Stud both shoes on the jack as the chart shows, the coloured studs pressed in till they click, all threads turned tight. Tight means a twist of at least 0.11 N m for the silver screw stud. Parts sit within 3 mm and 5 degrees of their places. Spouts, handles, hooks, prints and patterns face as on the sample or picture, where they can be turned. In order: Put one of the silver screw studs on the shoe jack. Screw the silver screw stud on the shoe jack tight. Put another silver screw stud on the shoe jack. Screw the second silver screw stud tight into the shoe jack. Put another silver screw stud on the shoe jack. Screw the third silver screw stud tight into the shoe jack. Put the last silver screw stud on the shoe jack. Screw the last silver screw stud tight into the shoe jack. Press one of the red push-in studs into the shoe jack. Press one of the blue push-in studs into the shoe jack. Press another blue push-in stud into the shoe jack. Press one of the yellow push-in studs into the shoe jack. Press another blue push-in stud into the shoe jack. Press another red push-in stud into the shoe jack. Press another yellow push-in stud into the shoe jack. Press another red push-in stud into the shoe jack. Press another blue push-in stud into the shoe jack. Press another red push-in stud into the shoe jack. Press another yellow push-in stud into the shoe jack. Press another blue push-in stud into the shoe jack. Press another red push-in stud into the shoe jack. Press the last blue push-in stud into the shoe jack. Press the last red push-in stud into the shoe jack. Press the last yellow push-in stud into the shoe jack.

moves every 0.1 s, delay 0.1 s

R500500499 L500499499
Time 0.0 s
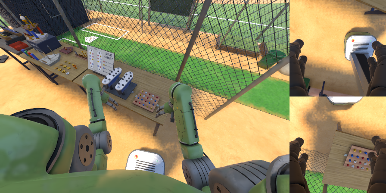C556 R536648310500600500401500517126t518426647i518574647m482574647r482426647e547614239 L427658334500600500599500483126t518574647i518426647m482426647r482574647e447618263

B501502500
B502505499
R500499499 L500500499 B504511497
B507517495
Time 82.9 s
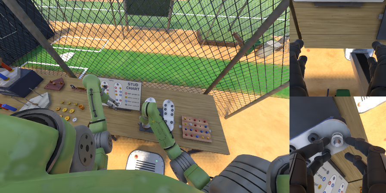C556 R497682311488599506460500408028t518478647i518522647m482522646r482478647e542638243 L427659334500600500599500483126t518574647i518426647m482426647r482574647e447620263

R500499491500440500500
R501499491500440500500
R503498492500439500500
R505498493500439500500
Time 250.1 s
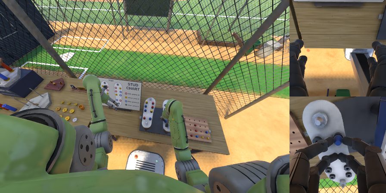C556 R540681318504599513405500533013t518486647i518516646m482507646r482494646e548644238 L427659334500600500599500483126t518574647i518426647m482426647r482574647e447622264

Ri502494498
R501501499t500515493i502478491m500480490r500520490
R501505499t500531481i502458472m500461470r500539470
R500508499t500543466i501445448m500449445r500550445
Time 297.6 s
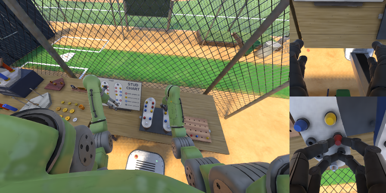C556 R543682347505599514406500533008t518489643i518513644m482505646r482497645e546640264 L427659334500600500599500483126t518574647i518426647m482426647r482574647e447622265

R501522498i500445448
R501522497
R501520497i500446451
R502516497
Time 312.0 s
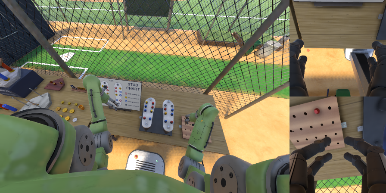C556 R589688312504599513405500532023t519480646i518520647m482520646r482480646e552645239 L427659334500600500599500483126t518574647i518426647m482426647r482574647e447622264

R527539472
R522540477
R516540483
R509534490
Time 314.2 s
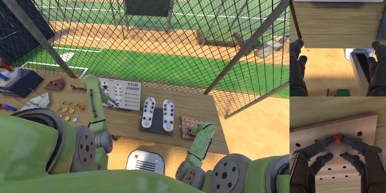C556 R601720300505599513405500533015t519484646i518516647m482516646r482483646e549647233 L427659334500600500599500483126t518574647i518426647m482426647r482574647e447622264

Rt500499500i500499500m500495500
Rt500499500m500495500r500504500
Ri500500499m500495500r500504501
Rm500495500
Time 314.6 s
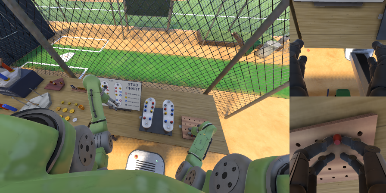C556 R601720300505599513405500533015t519484647i518515647m482511647r482487646e549647233 L427659334500600500599500483126t518574647i518426647m482426647r482574647e447622264

Rm500495500r500505500
Rm500496500r500506500
Rm500497500r500506500
Rt500503499i500496499m500496498r500504498
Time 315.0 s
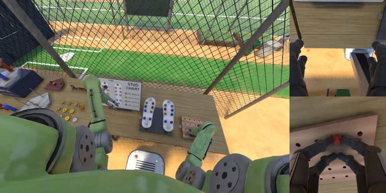C556 R601720300505599513405500533016t519484647i518516647m482506647r482492647e549647233 L427659334500600500599500483126t518574647i518426647m482426647r482574647e447622264

Rt500505499i500494498m500494497r500505497
Ri500493498m500493497r500505497
hold
Rt500504498
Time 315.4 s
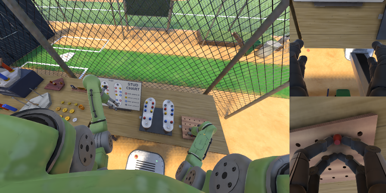C556 R601720300505599513405500533013t519485647i518514646m482505646r482493647e549647233 L427659334500600500599500483126t518574647i518426647m482426647r482574647e447622264

hold
hold
R500491499
R499481500500499500500
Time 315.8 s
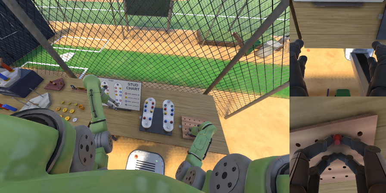C556 R601720300505599513405500533013t519485646i518514646m482505647r482493647e549647233 L427659334500600500599500483126t518574647i518426647m482426647r482574647e447622264

R497470501500496500500
R494461504500494500500
R488456510499492500500
R481455517499491501500
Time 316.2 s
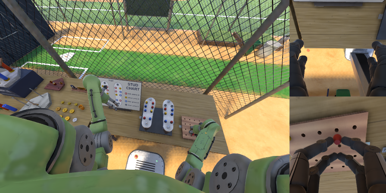C556 R599706302504599513404501527013t519485646i518514646m482505647r482493647e549646233 L427659334500600500599500483126t518574647i518426647m482426647r482574647e447622264

R475456523500492501500
R472459526500492501500
R470462528500491501500
R469463529500491501500
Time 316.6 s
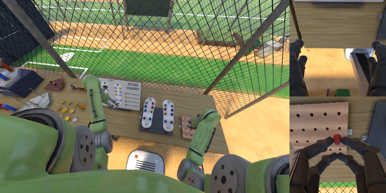C556 R589688312502599513401500514013t519485646i518514646m482505647r482493647e552644239 L427659334500600500599500483126t518574647i518426647m482426647r482574647e447622264

R467465530500492500500
R466469531500492500500
R464474533500492501500
R463479535500492501500
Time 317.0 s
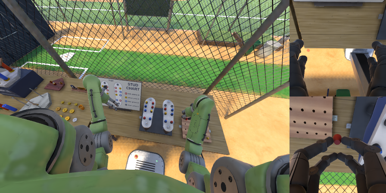C556 R576675323501599513400501504013t519485646i518514646m482505647r482493647e553642247 L427659334500600500599500483126t518574647i518426647m482426647r482574647e447622264

R461485536500491501500
R460490536500491501500
R460495536500492501500
R460499536501492501500
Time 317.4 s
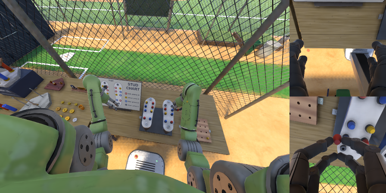C556 R560669339499599512400500491013t519485646i518514646m482505647r482493647e552637260 L427659334500600500599500483126t518574647i518426647m482426647r482574647e447622264

R463505533501492500500
R469511528501492500500
R481516517502492501500
R492519506502492501500
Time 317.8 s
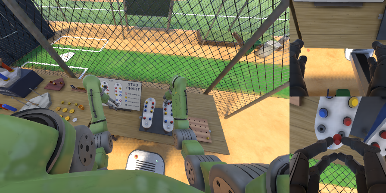C556 R544671353498599512402501479013t519485646i518514646m482505647r482493647e547634272 L427659334500600500599500483126t518574647i518426647m482426647r482574647e447622263

R499513500
hold
R501500498
hold
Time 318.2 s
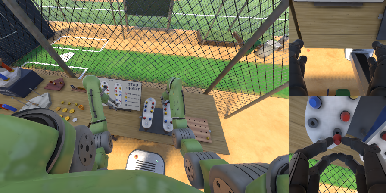C556 R541676355496599513404500472013t519485646i518514646m482505647r482493647e547635272 L427659334500600500599500483126t518574647i518426647m482426647r482574647e447622263

hold
hold
R501503499
R501507499
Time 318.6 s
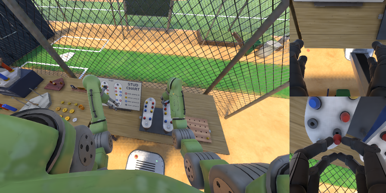C556 R541676355496599513404500473013t519485646i518514646m482505647r482493647e547635272 L427659334500600500599500483126t518574647i518426647m482426647r482574647e447622263

R500508499
R500507499
R500506499
R501505499
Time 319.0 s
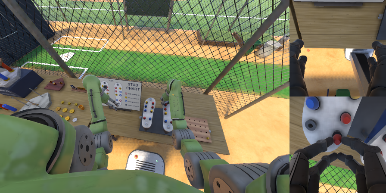C556 R541679355496599513404500473013t519485646i518514646m482505647r482493647e547636272 L427659334500600500599500483126t518574647i518426647m482426647r482574647e447622263

R501503499
hold
hold
R500504499t500515494i500477489m500478488r500522488
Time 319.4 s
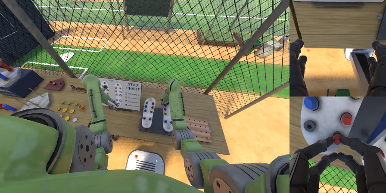C556 R541681355496599513404500473012t519485646i518514646m482505647r482493647e547636271 L427659334500600500599500483126t518574647i518426647m482426647r482574647e447622263

R500507499t500531482i500458470m500459467r500541468
R500509498t500543467i500446447m500448441r500552443
R501512498t500544465i500446445m500448438r500552440
R500515498i500446447m500449440
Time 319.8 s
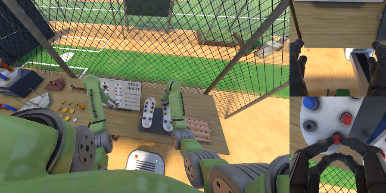C556 R541682356497599514404500473009t519487645i518512644m482503645r482494645e547636272 L427659334500600500599500483126t518574647i518426647m482426647r482574647e447622264

R500518497
R501520498r500552442
R501521498i500446449
R501521498t499543468i500446451
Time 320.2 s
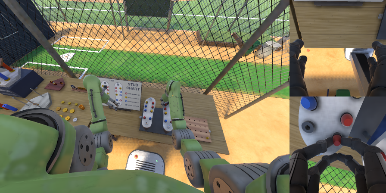C556 R542683357497599514404501473009t519487643i518512642m482503645r482494645e547636274 L427659335500600500599500483126t518574647i518426647m482426647r482574647e447622265

hold
R501516498
R501511498t500543469i500447453
R501507498500499501500
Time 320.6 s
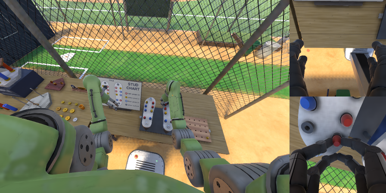C556 R542683357497599513404501473009t518486643i518511642m482503645r482494645e547636274 L427659335500600500599500483126t518574647i518426647m482426647r482574647e447622265

R501503498
R501499498
R501496498
R501497498i500447450
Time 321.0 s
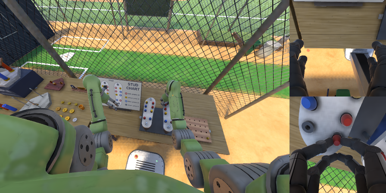C556 R541682355496599513404500472009t519486643i518511643m482503645r482494645e547636272 L427659334500600500599500483126t518574647i518426647m482426647r482574647e447622264

R501497498
hold
hold
Rt500524488i500466480m500466475r500534476
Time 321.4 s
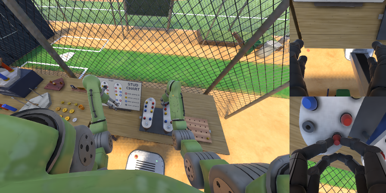C556 R541682355496599513404500472008t518487643i518511643m482503645r482494645e547636271 L427659333500600500599500483126t518574647i518426647m482426647r482574647e447621263

R501499499t500499500i500499500m500499500r500501500
R501499499i500500499m500501500r500499500
R501498499t500498499i500500499m500501500r500499500
R501496499t500499499i500500499m500501499r500500499
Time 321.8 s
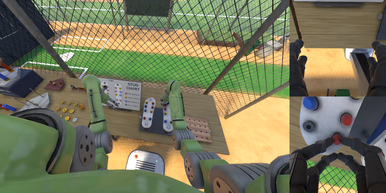C556 R541681355496599513404500472013t518485643i518514644m482505646r482492646e547636271 L427659334500600500599500483126t518574647i518426647m482426647r482574647e447622264

R501492499t500498500i500501499m500501499r500499499
R501485499500502500500t500499500
R503478498500505500500t500499501i500502501m500504500r500496500
R511474492499506500500t500498502i500503502m500510501r500490501
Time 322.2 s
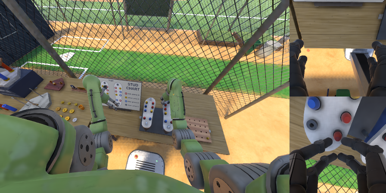C556 R542677355496599514403500474015t518483643i518514643m482507645r482491645e547635272 L427659334500600500599500483126t518574647i518426647m482426647r482574647e447622263

R522474485499506500500t500498503i500504503m500513501r500490501
R534483477500507500500i500504502m500510501
R542494472500507500500t500499502
R546501469499506500500t500499501
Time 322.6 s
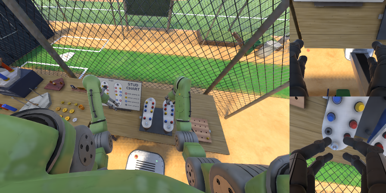C556 R555668346498599514401500485022t518481646i518519646m482519646r482481646e551636266 L427659334500600500599500483126t518574647i518426647m482426647r482574647e447622263

R546504469499506500500
R546507470499506499500m500501500
R545510470499507499500
R544514470499507500500
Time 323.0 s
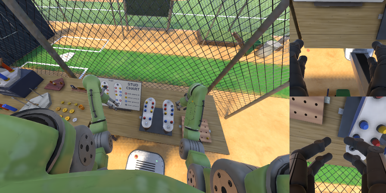C556 R572670336499599514400500493023t518480647i518519646m482520646r482480646e554638260 L427659334500600500599500483126t518574647i518426647m482426647r482574647e447622264

R543518470500506500500
R542520472500506499500
R542521472499506499500
R541522472500507499500
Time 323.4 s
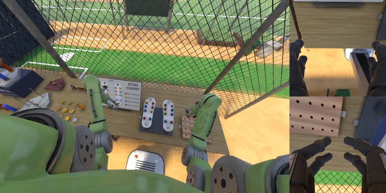C556 R590678324500599513400499502023t518480647i518520646m482520646r482480646e557641251 L427659334500600500599500483126t518574647i518426647m482426647r482574647e447622264

R540524472500507499500
R540524473500506499500
R540523473500506499500
R540523473500506499500
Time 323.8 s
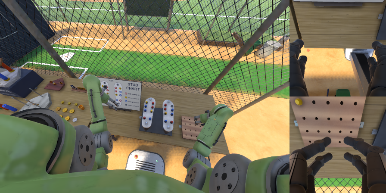C556 R610690311501599513401499513023t518480647i518520646m482520646r482480646e560643246 L427659334500600500599500483126t518574647i518426647m482426647r482574647e447622264

R540524473500507499500
R539524473500507499500
R538525474500506499500
R532529478500506499500
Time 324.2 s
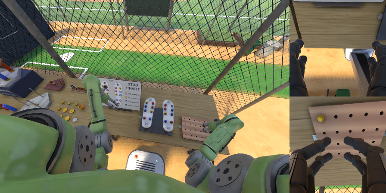C556 R627700300502599513402499522023t518480647i518520646m482520646r482480646e565644245 L427659334500600500599500483126t518574647i518426647m482426647r482574647e447622264

R524531483500506499500
R514528490500507499500
R506522495500506499500
R501512498500504499500
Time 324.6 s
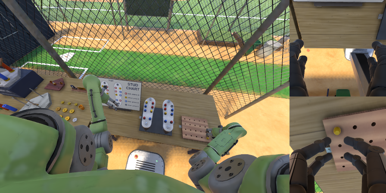C556 R634712295503599513405499530023t518480647i518520646m482520646r482480646e567644245 L427659334500600500599500483126t518574647i518426647m482426647r482574647e446622264

hold
hold
hold
hold
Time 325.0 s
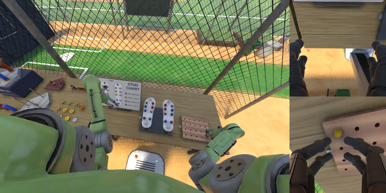C556 R635714295505599513405500532023t518480647i518520646m482520646r482480646e567644245 L427659334500600500599500483126t518574647i518426647m482426647r482574647e447622264

R499499500
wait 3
R499507499
R498515499
R498516499
